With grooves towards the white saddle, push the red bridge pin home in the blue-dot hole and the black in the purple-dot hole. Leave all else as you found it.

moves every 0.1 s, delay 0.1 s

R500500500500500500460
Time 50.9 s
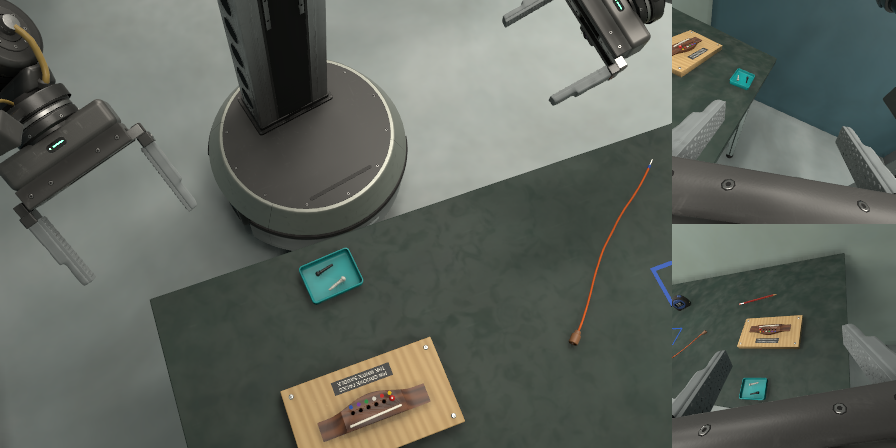C569 R451644295555551434420511442110e355622354 L561666363413531461455483588110e631670447

R502506497498498498460 L497502496
R508516494496496496460 L492504490499501500500
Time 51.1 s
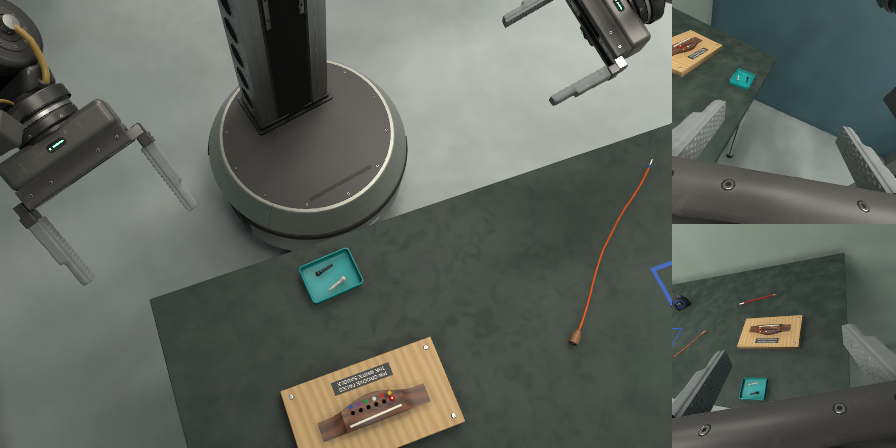C569 R451644295556550434420511441100e355626353 L560666363413531461455483588110e631670446

R512524490495494494460e516589478 L488506485498501500500
R511527488495493493460e518587490 L487507482498501500500
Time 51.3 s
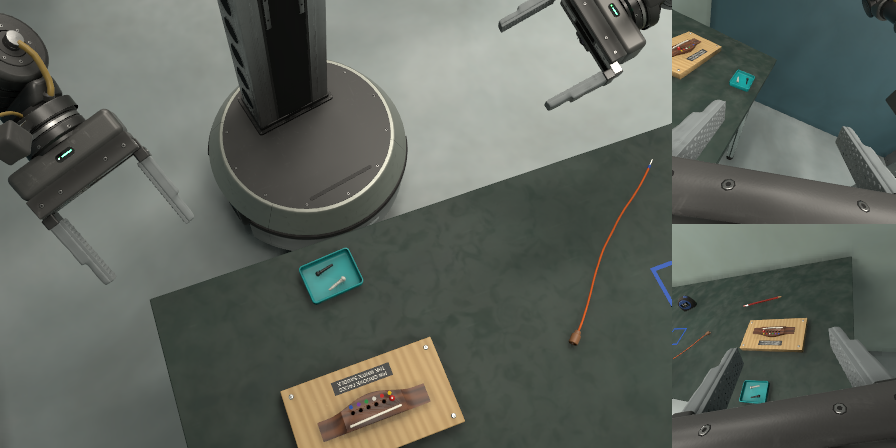C569 R454649293561545435424512437071e358644348 L558667360413530462456485588110e630671443

R515533488494493493460e517583503 L485509480498501501500
R521540486492493492460e524587512 L481511476497502501500
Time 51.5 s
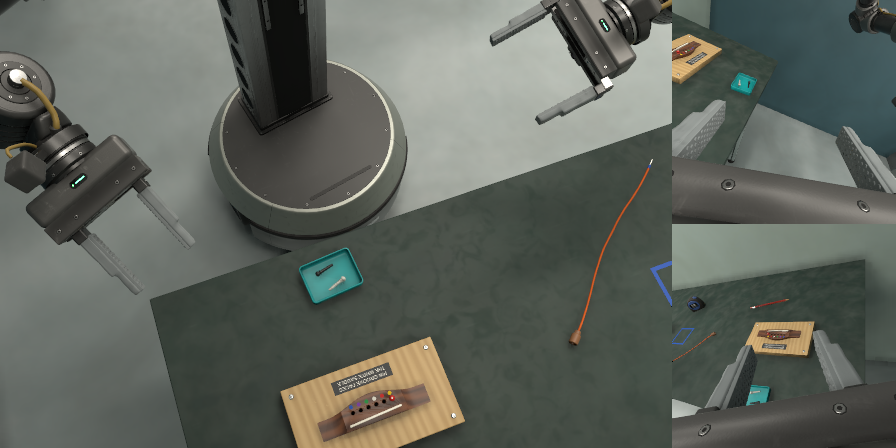C569 R457656290567539437428514432043e362662348 L555669356412529462457485589110e628673439

R528543485494494494471e532577509 L478513472496502500500
R534543483498497499500e535554498 L477513468496502500500
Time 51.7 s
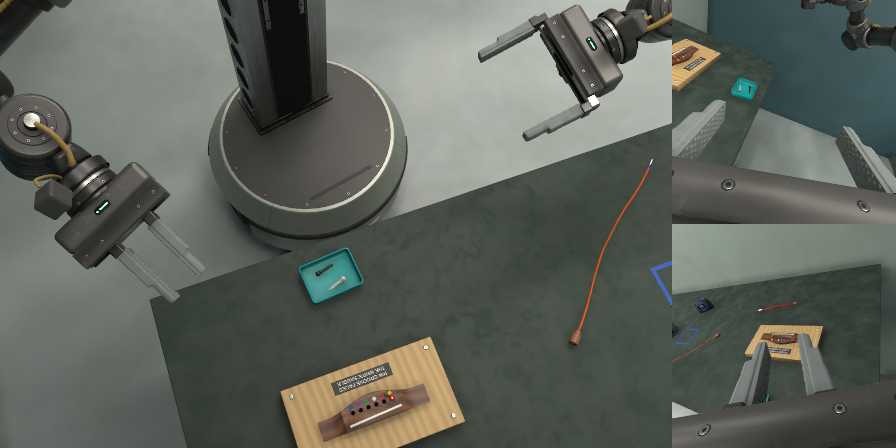C569 R462665287572532438432514428014e368679350 L550672350411528463459488590110e624674433

R541539485501501504500e539529482 L477513468496501501500
R546536487504504508500e544510468 L478514470496501501500
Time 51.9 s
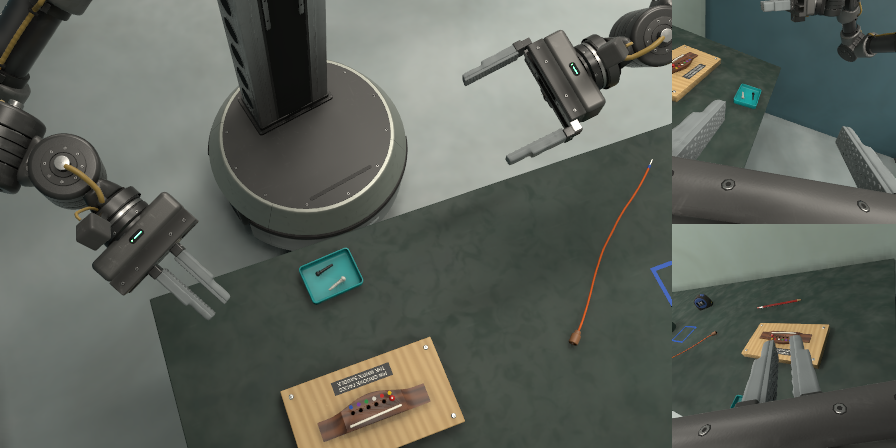C569 R471674283571534439432513428014e376686347 L545674343411526464460490591110e620676427

R549533489507506511500e553502459 L478514470496501500500
R550533488508507513500e558492456 L477513469496502500500
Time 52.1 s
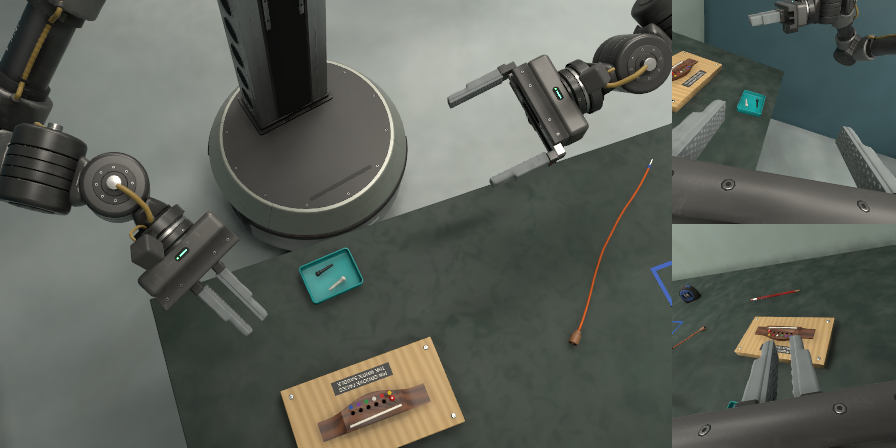C569 R481681281566543438428511432014e387687339 L540677337410525464461493592110e616677421

R550533488508507513500e555480457 L476513468496502501500
R548533488508507513500e553470459 L477514469496501501500
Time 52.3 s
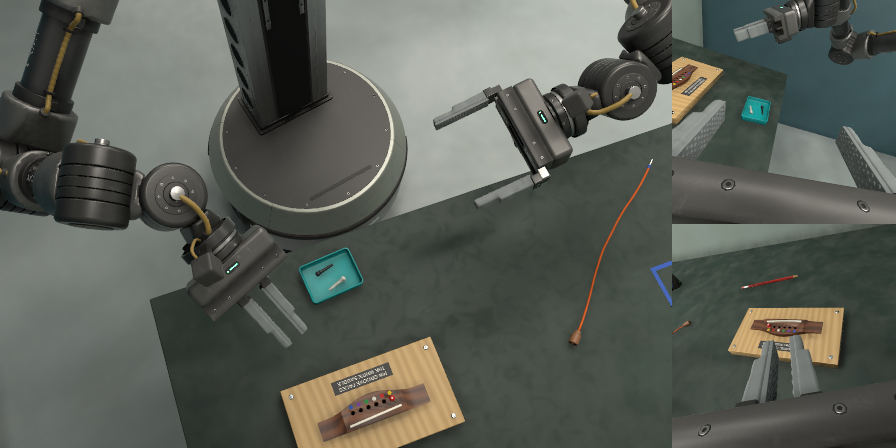C569 R492689278558552438424508436014e399684330 L535680330409523465463495593110e611677415

R547532488508508513500e556465462 L477514470496501500500
R547532488508508513500e561464468 L477512470496501500500
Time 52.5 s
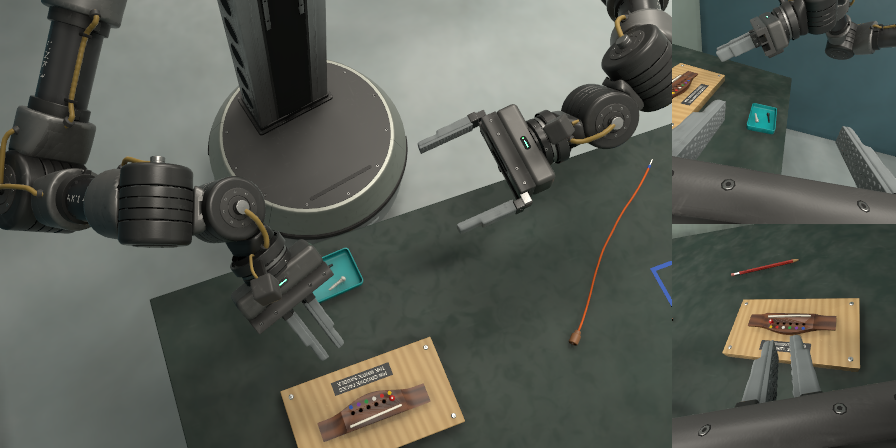C569 R502696275550561438420504440014e411678322 L530683323409522465464498593110e606677409

R535524490506506510500e548472479 L483509477497501500500
R514511495 L492505489
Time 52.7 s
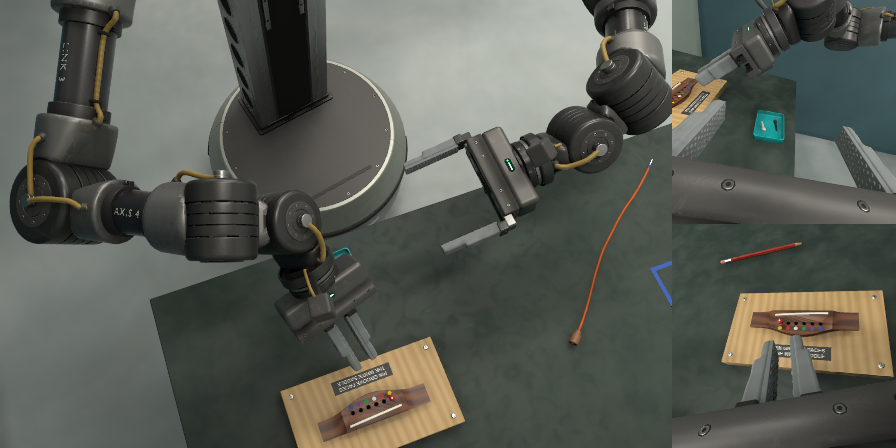C569 R511702273542567439417501444014e422671317 L526686318408521466465500594110e601676404

R500501499501501502500
L499499502
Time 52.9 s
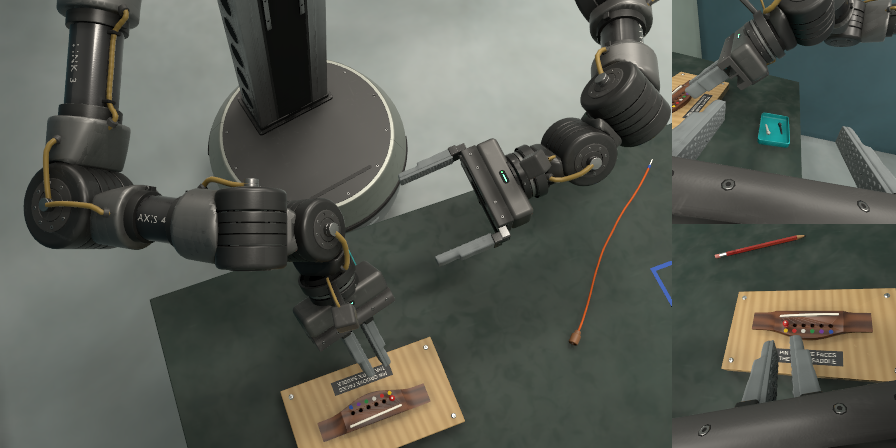C569 R511702273541568439417500444014e423671316 L525686317408521466465500594110e600676404

R499499500500500500500
hold
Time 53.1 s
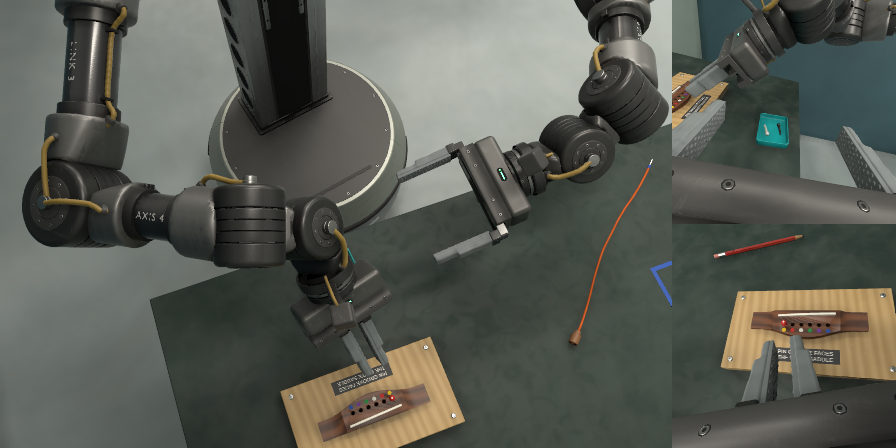C569 R511702273540568439417500444014e423670316 L525686318408521466465500594110e601676404

hold
hold
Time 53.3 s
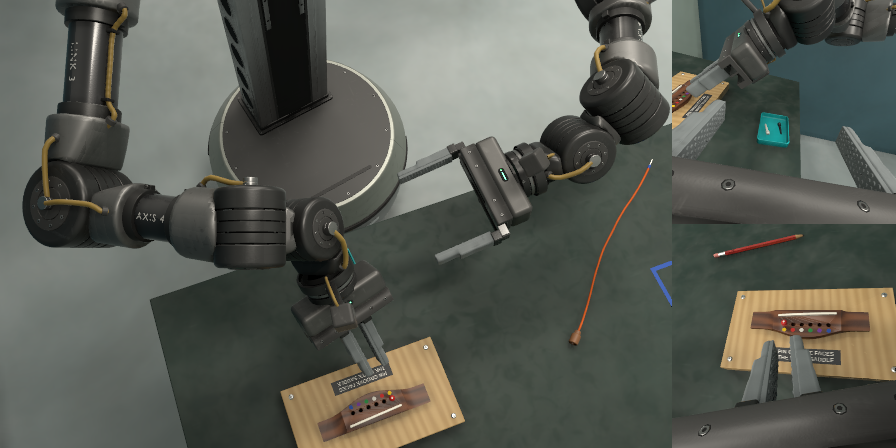C569 R511702273541568439417500444014e423670316 L525686317408521466465500594110e601676404

hold
R499499500 L500499501
